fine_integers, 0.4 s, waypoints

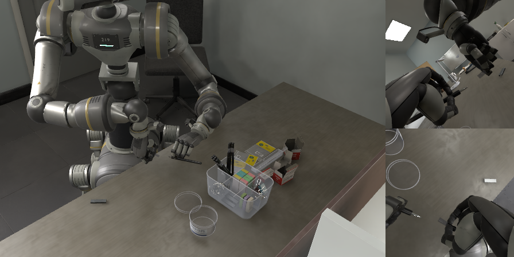R 449 180 857, -51 46 -73, 58 -45 -68, 0, tips 14 31 89, 16 45 91, 6 37 53, -9 36 47, -18 35 42. L 490 257 869, 52 -37 -77, -63 44 -64, 0, tips 14 -31 90, 16 -46 91, 5 -38 53, -9 -35 47, -18 -35 43. Camera 1443 305 1696, -81 0 -59, -1 100 2
44936,18012,85674,-21832,-10415,3686,0,1422,3066,8919,1577,4543,9082,565,3737,5288,-883,3594,4672,-1848,3545,4233,49038,25664,86923,-12395,23887,-8689,0,1434,-3111,8982,1621,-4572,9137,510,-3759,5304,-886,-3532,4695,-1834,-3504,4308

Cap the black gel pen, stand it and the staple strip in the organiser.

45227,19484,87132,-19985,-9901,4674,59,1594,4020,8447,1788,3650,8562,564,3739,5281,-901,3613,4659,-1813,3546,4220,50317,25398,87224,-12319,23188,-9519,0,1629,-4034,8421,1769,-3585,8511,511,-3764,5301,-904,-3553,4669,-1774,-3423,4365
